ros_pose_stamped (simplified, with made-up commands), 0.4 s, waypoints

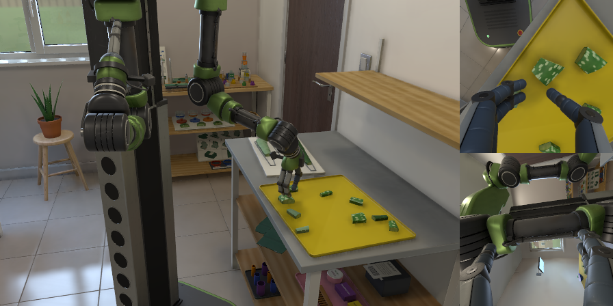R 117 -264 1373, -57 81 14, -12 9 -99, 126, tips 0 -75 146, 12 74 147, -12 74 147. L 364 239 867, -1 1 -100, 18 98 1, 32, tips 0 25 145, 12 -24 147, -12 -24 147. Base. Camera 784 -940 1530, -45 80 -39, 87 49 0
right_pose: {position: {x: 0.1168, y: -0.2636, z: 1.3731}, orientation: {x: -0.627, y: -0.186, z: 0.245, w: 0.716}}
right_gripper: {position: 0.1261}
right_thumb: {thumb_x: 0.0000, thumb_y: -0.0748, thumb_z: 0.1456}
right_index: {index_x: 0.0115, index_y: 0.0736, index_z: 0.1467}
right_middle: {middle_x: -0.0115, middle_y: 0.0736, middle_z: 0.1467}
left_pose: {position: {x: 0.3636, y: 0.2388, z: 0.8665}, orientation: {x: -0.091, y: -0.996, z: -0.006, w: 0.004}}
left_gripper: {position: 0.0316}
left_thumb: {thumb_x: 0.0000, thumb_y: 0.0247, thumb_z: 0.1451}
left_index: {index_x: 0.0115, index_y: -0.0240, index_z: 0.1465}
left_middle: {middle_x: -0.0115, middle_y: -0.0240, middle_z: 0.1467}
base: {forward: 0.0000, left: 0.0000, turn_left: 0.000}

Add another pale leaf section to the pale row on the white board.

right_pose: {position: {x: 0.1171, y: -0.2639, z: 1.3731}, orientation: {x: -0.627, y: -0.186, z: 0.244, w: 0.716}}
left_pose: {position: {x: 0.4020, y: 0.1840, z: 0.8445}, orientation: {x: -0.262, y: -0.965, z: -0.001, w: 0.003}}
left_gripper: {position: 0.0314}
left_thumb: {thumb_x: 0.0000, thumb_y: 0.0250, thumb_z: 0.1451}
left_index: {index_x: 0.0115, index_y: -0.0241, index_z: 0.1467}
left_middle: {middle_x: -0.0115, middle_y: -0.0232, middle_z: 0.1463}
base: {forward: 0.0000, left: -0.0001, turn_left: 0.000}
